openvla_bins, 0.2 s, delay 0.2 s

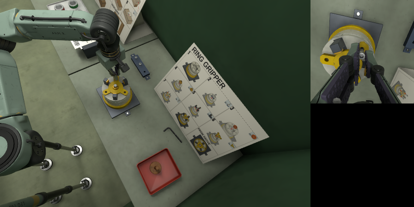R -165 -125 686, -11 35 93, 73 -61 31, 9. Base. Camera 760, 11 -35 -93

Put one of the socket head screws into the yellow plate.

128 130 132 128 128 128 0 128 128 128
